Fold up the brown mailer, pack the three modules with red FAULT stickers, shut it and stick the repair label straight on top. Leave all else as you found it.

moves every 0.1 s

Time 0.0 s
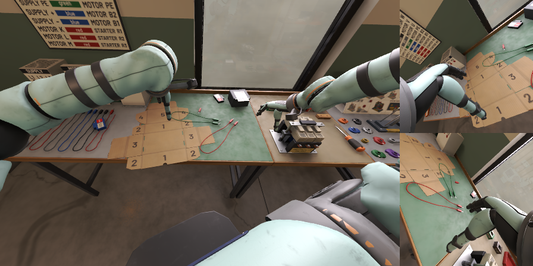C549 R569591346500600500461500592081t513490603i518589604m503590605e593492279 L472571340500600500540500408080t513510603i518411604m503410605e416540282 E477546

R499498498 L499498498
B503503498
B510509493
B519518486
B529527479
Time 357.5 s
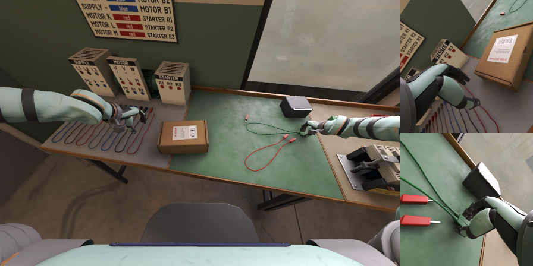C553 R638643354500600500518500598020t513523604i518555605m504556605e620548280 L439603335500600500462500408044t513489604i518432605m503432605e379523273 E500550

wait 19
Ri500491498
hold
hold
Rm500497499
hold
hold
hold
hold
hold
hold
Rt502513496
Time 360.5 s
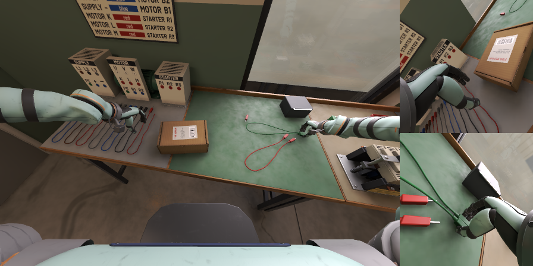C553 R638643354500600500518500598020t513523604i518555605m503556605e620548280 L439603335500600500462500408044t513489604i518432605m503432605e379523273 E500550

hold
hold
Rt502512497
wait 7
Rm500498499
hold
hold
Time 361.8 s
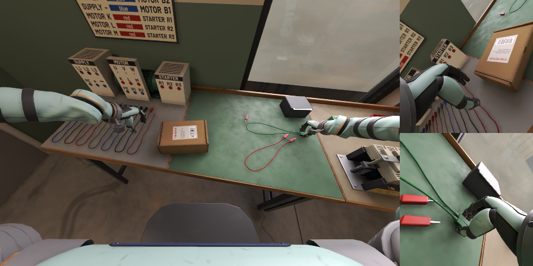C553 R638643354500600500518500598020t513523604i518555605m503556605e620548280 L439603335500600500462500408044t513489604i518432605m503432605e379523273 E500550

hold
Rt501512497
Ri499490497
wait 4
R500498499
R499497499501500499500
R497490499504501498500
R495483499506502496500
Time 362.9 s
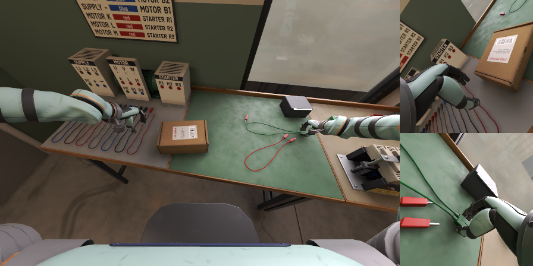C553 R637640354502600504519496598020t513523604i518555605m503556604e620546280 L439603335500600500462500408044t513489604i518432605m503432605e378523273 E500550

R493477499508502494500e496475504
R491473499509502493500e499474498
R488468498510502493500e499474495
R484463499511503492500e502475490
R480459500512503491500m500498500e506480484
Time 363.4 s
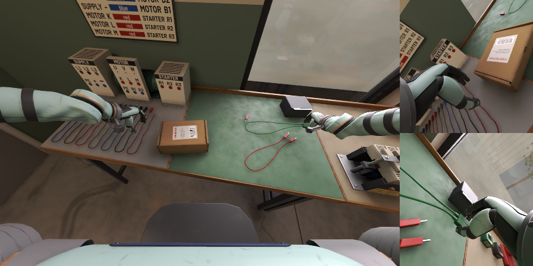C553 R631623354517596522521474594020t513523604i518555605m503556604e620531278 L439603335500600500462500408044t513489604i518432605m503432605e379523273 E500550

R477454501512502490500e509484479
R475453502512502491500e509490480
R473454502511502492500m500497499e509496481
R472456503508501493500e508499484
R472457504507500495500e506501488
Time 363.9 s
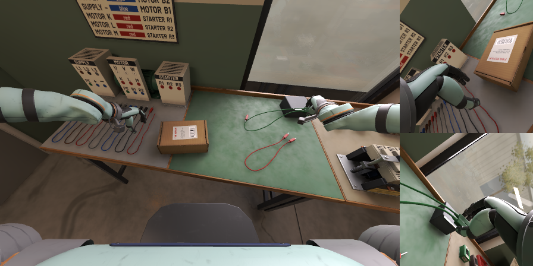C553 R617599357532586538518454587020t513523604i518555605m503556605e624526267 L439603335500600500462500408044t513489604i518432605m503432605e379523273 E500550

R471457504506500496500e502498494
R469458504505500496500
R466458504504500496500
R465460505504500497500
R464464505504500497500
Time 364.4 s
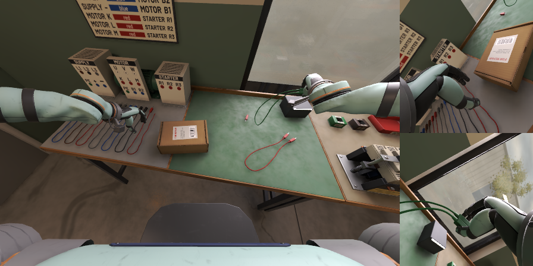C553 R600577359538581545515446583020t513523604i518555605m503556605e623522267 L439603335500600500462500408044t513489604i518432605m503432605e379523273 E500550

R463470505e486487518
R462478505501500499500e483488522
R461485505e480491525
R460490505e477492527
R458491506e474493528
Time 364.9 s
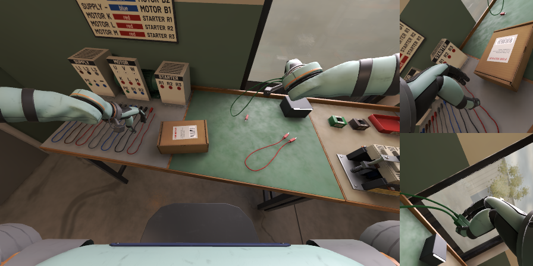C553 R578568363540579546514445582020t513523604i518555605m503556605e614516279 L439603335500600500462500408044t513489604i518432605m503432605e379523273 E500550

R456492506e471494529
R456494506e469495528
R459495505e469497525
R462497505e469498522
R465499505e470500520
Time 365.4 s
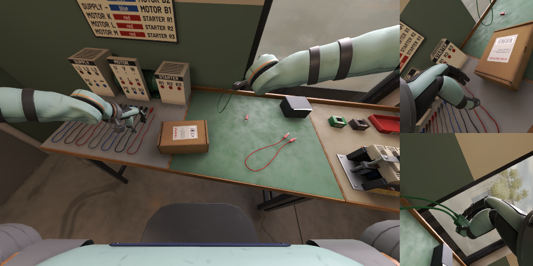C553 R556566367540579546514445582020t513523604i518555605m503556605e597513293 L439603335500600500462500408044t513489604i518432605m503432605e379523273 E500550

R468501505e471502518
R471504505e473504516
R473506504e473506515
R477505503
R483503502
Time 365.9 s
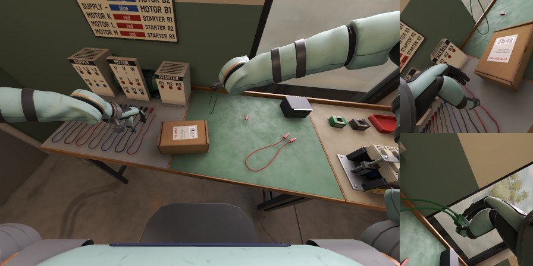C553 R541569370540579546514445582020t513523604i518555605m503556605e583515301 L439603335500600500462500408044t513489604i518432605m503432605e379523273 E500550

R492501500
R499500499
hold
hold
hold
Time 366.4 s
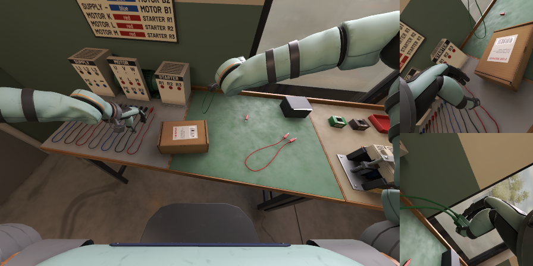C553 R539570370540579546514445582020t513523604i518555605m503556605e581516302 L439603335500600500462500408044t513489604i518432605m503432605e379523273 E500550

hold
R502498499
hold
R502498498
hold
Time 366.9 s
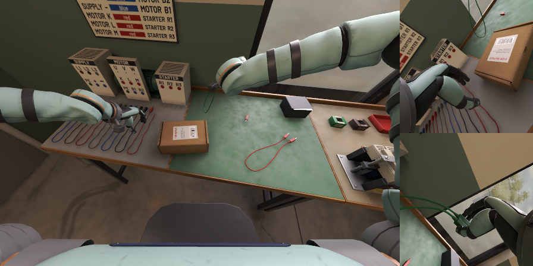C553 R540570370540579546514445582020t513523604i518555605m503556605e581516302 L439603335500600500462500408044t513489604i518432605m503432605e379523273 E500550

hold
R501499499
hold
hold
hold
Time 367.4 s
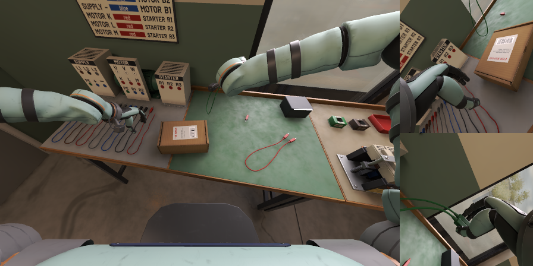C553 R540570370540579546514445582020t513523604i518555605m503556605e581516302 L439603335500600500462500408044t513489604i518432605m503432605e379523273 E500550

hold
hold
hold
hold
hold
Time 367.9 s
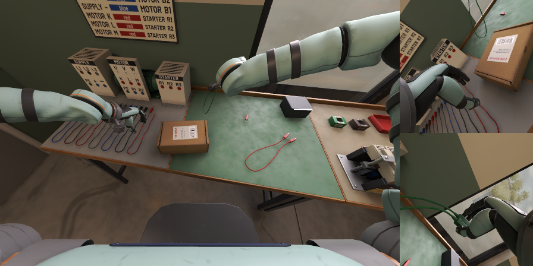C553 R540570370540579546514445582020t513523604i518555605m503556605e581516302 L439603335500600500462500408044t513489604i518432605m503432605e379523273 E500550

hold
hold
hold
hold
hold
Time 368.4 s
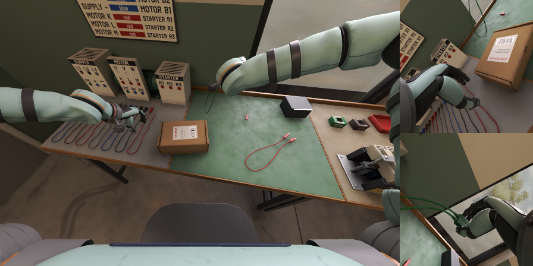C553 R540570370540579546514445582020t513523604i518555605m503556605e581516302 L439603335500600500462500408044t513489604i518432605m503432605e379523273 E500550

Rm500498500
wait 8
Rt502512497
hold
hold
hold
Rm500497499
hold
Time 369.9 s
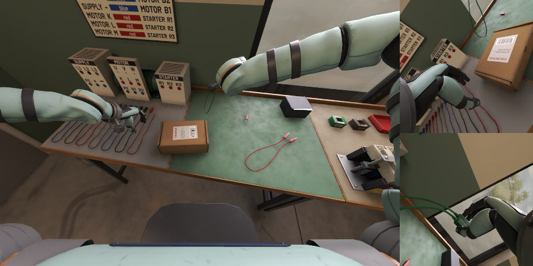C553 R540570370540579546514445582020t513523604i518555605m503556605e581516302 L439603335500600500462500408044t513489604i518432605m503432605e379523273 E500550

hold
hold
hold
hold
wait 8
R507506494498501502500
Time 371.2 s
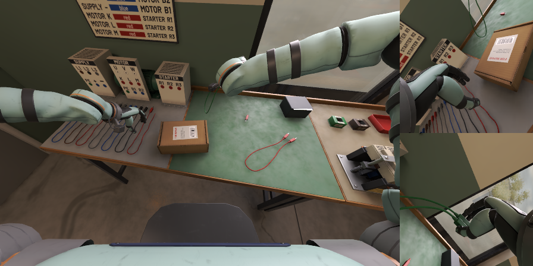C553 R540570370540579546514445582020t513523604i518555605m503556605e581516302 L439603335500600500462500408044t513489604i518432605m503432605e379523273 E500550

R514514490496501504500
R518519488495501505500
R520521488495502506500
R521522489495502506500
R521523490494502505500
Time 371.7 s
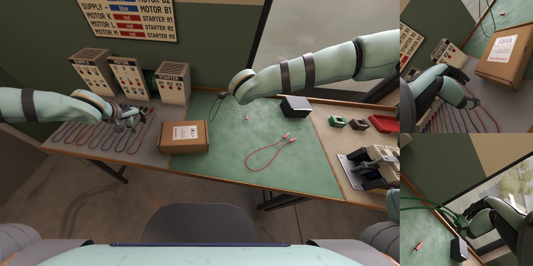C553 R549581364533586538521454586020t513523604i518555605m503556605e590520300 L439603335500600500462500408044t513489604i518432605m503432605e379523273 E500550

R523524492494503505500m501497499e516510495
R524526493494503506500e516509494
R524527494494502506500
R524527494494502506500
R525528494494502506500
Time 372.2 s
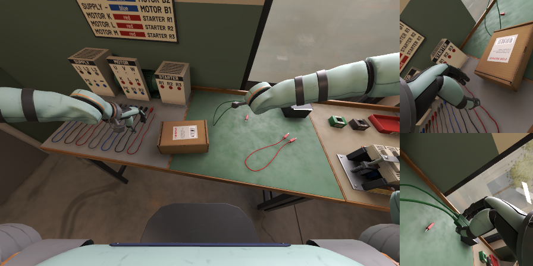C553 R561597361525593526529467590020t513523604i518555605m504556605e600526296 L439603335500600500462500408044t513489604i518432605m503432605e379523273 E500550

R525530493494501506500
R524531493494501506500
R523532494494501506500
R521531494494500506500e510512494
R520530494494500506500
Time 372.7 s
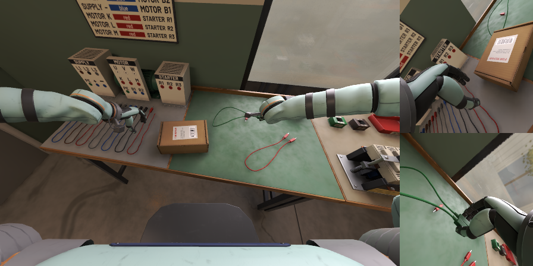C553 R573615357514598515534481592020t513523604i518555605m504556605e608534292 L439603335500600500462500408044t513489604i518432605m503432605e379523273 E500550

R518529495495501506500
R516528496495501506500
R515527496495500506500
R515526496495500505500
R514523496496500504500
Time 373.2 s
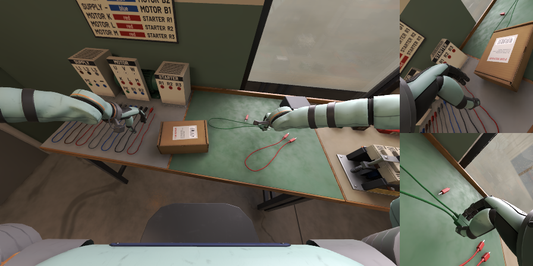C553 R582631355504600504536495593020t513523604i518555605m504556605e612541289 L439603335500600500462500408044t513489604i518432605m503432605e379523273 E500550

R512519496497500503500e501509500
R512515496498500502500e500506500
R512512496499500501500
R511509496
R507507497499500500500
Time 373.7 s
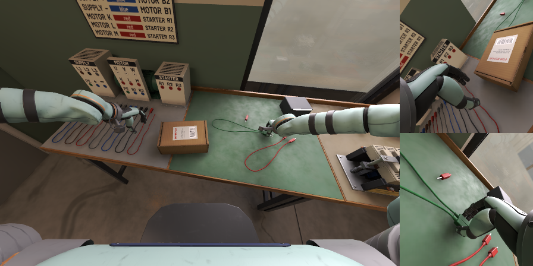C553 R589641354500600501536499593020t513523604i518555605m504556605e613546288 L439603335500600501462500408044t513489604i518432605m503432605e379523273 E500550

R504504498
R501502499
hold
hold
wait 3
R499498499
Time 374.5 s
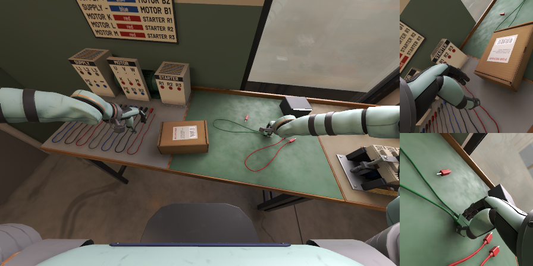C553 R590643353500600500536500593020t513523604i518555605m504556605e613547289 L439603335500600500462500408044t513489604i518432605m503432605e379523273 E500550

hold
hold
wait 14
Ri500491497
Rm499497499
Rt500501500i500501500m499499500
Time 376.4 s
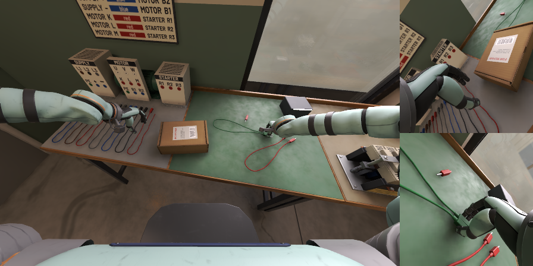C553 R589643353500600500536500593020t513523604i518555605m504556605e613547289 L439603335500600500462500408044t513489604i518432605m503432605e379523273 E500550

Ri499500500
Rt500498500i500503500m500502500
Rt500498500i500503500m500503500
Ri500503500
Ri500501500
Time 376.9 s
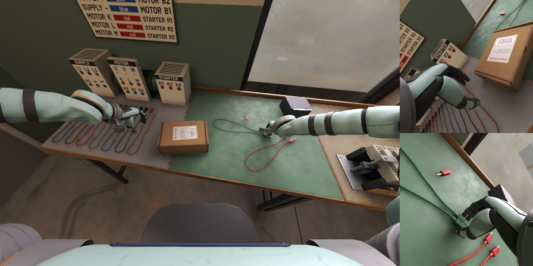C553 R589643353500600500536500593027t513520604i518559605m503559605e613547289 L439603335500600500462500408044t513489604i518432605m503432605e379523273 E500550

Rt500498500i500502500m500502500
Rt500497500i500503500m500503500
Rt500497500
hold
R500498499t500498500i500501500m500502500
R500494499501500500500t500498500i500502500
R500488499502500500500t500498500
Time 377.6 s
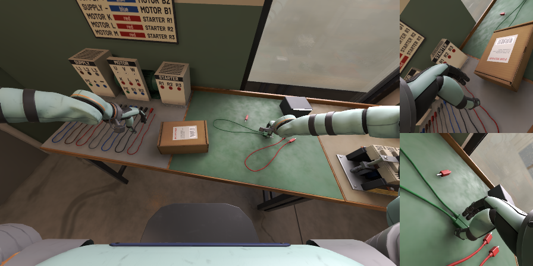C553 R589642353500600500536500593034t513516604i518562605m503563605e613546288 L439603335500600500462500408044t513489604i518432605m503432605e379523273 E500550

R500480498503500499500t500497500i500502500m500502500
R500473498504500498500
R499470497505500498500t500497500i500502500m500503500
R500470496506500498500e508484489
R501469490508498497500i500502500e510484486
